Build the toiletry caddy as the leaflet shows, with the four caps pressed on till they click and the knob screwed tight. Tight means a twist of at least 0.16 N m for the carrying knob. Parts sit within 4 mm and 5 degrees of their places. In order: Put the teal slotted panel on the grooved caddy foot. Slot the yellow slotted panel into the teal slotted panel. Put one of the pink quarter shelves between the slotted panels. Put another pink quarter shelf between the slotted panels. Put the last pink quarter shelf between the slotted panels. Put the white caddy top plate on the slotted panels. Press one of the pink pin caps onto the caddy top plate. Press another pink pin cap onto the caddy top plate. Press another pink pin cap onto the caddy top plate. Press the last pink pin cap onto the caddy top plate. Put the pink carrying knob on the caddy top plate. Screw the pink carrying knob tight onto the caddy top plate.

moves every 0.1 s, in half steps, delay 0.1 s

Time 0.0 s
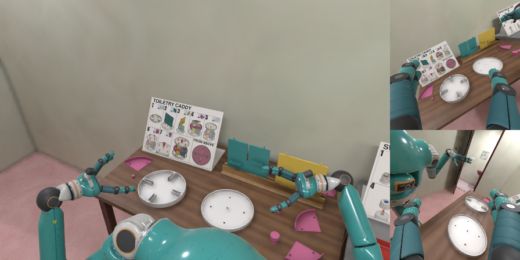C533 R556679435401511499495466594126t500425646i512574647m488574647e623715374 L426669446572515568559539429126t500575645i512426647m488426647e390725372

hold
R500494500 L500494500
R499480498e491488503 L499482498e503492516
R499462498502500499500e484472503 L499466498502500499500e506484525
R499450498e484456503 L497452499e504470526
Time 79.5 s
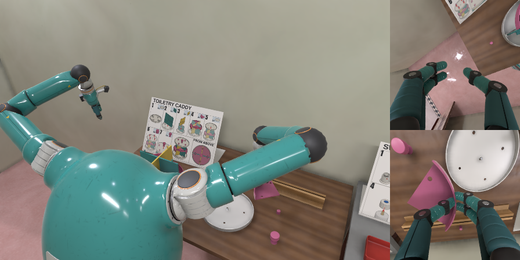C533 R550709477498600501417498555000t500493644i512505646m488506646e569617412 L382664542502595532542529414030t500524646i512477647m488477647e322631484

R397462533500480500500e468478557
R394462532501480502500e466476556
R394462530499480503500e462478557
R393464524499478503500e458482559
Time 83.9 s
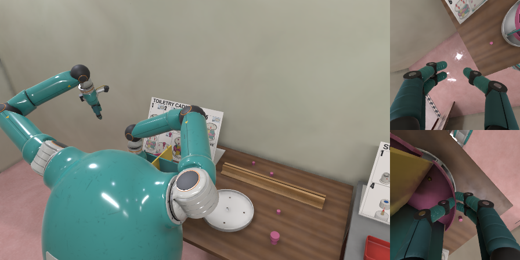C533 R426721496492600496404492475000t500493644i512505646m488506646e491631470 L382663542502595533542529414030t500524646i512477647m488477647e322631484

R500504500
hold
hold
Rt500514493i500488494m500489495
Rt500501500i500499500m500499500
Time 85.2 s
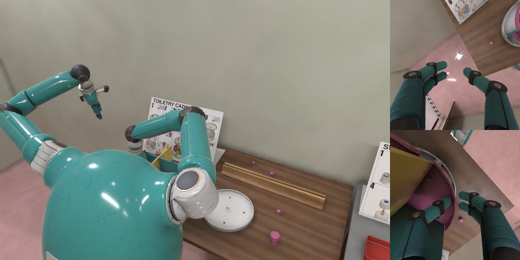C533 R426722496493600496404492475014t500484645i512515647m488515646e491631470 L382663542502595533542529414030t500524646i512477647m488477647e322631484

R500484500t500493500i500506500m500507500 L507502495t500499500i500501500m500501500
R503456501t500491500i500506500e505466496 L519504488499498498500
R510422503t500494500e515444494 L539508479499494496500
R519394504t500498500e528432489 L562514466498490494500
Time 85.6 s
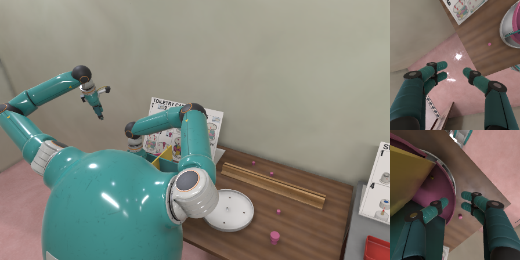C533 R426716497493600496404492475026t500477645i512520647m488520646e492628470 L385664540502595532543528414029t500523645i512478647m488478647e322632484

R534382500509502501500e550416481 L585522454496486489500
R549382494526506505500e574396463 L599520445495484482500e545522545
R572400485538510509500e597392446 L607524438495482481500e551514545
R597422478545512511500e608398429 L610524436495480481500e562516549
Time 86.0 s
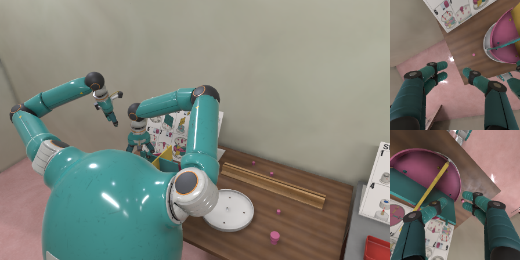C533 R435691496490599510403492477028t500476645i512522647m488522646e502610465 L404668529507595530554521419028t500523645i512478647m488478647e330637493

R613456472534512506500e607426427 L611526438492480479500e574522553
R621488469517510500500e598462437 L611526438490478480500e580512551
R623512468504512494500e590488444 L609524439490476480500e591512547
R623526468500512494500e581502450 L610522441491476482500e599522541
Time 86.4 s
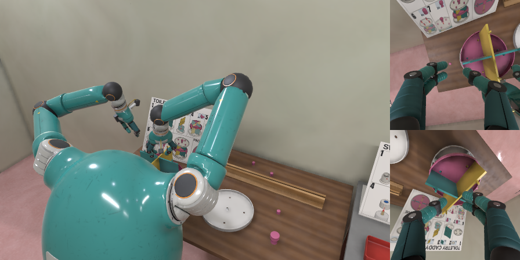C533 R459683490489594531402494484028t500476645i512522647m488522646e525594450 L428674515515595527569509428028t500523645i512478647m488478647e346640504

R623536468497514493500e579512450 L609526439488476481500e606522536
R621538469497514493500e575518450 L609526439487474482500e603504529
R621538469496514491500e571520445 L609524439487476483500e607506521
R621536469496514491500e568520437 L611520438487476483500e613516510
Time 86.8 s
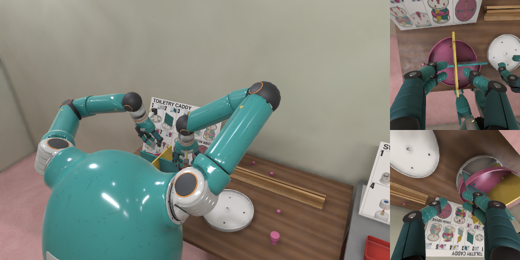C533 R486691484496595531400498494028t500476645i512522647m488522646e543596439 L452679502522595522582495442028t500523645i512478647m488478647e368643512

R621540469497514493500e563524435 L609526437485476484500
R621540469499514492500 L607532439486476486500
R619538469498514490500 L603544443486478491500
R618542467496514491500 L598560448483478500500
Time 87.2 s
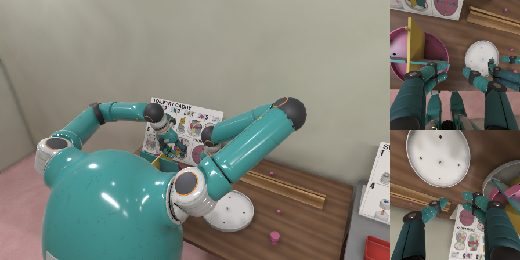C533 R512699477505595530400504504028t500476645i512522647m488522646e557601424 L476686488527595518589482459028t500523645i512478647m488478647e393648512

R617548470493512494500 L583580455480478514500
R614556473486512497500e539546444 L568600465475480531500
R605566477476510505500e531554464 L551612476477482535500
R591578480467510515500e516546498 L537616484484486525500
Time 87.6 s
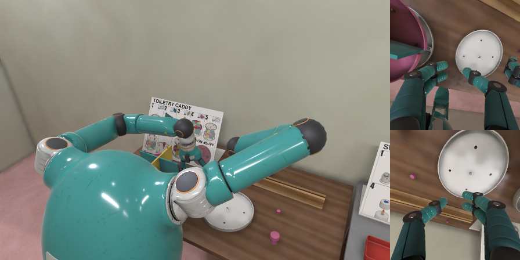C533 R537710470510597521401507513028t500476645i512522647m488522646e567610410 L492705479510599505597492476028t500523645i512478647m488478647e416656505

R570580486468508517500e507542523 L522608490491492514500
R542572492479506512500e501538532 L509588495
R522560496490504506500 L503568497
R508538499 L502538499
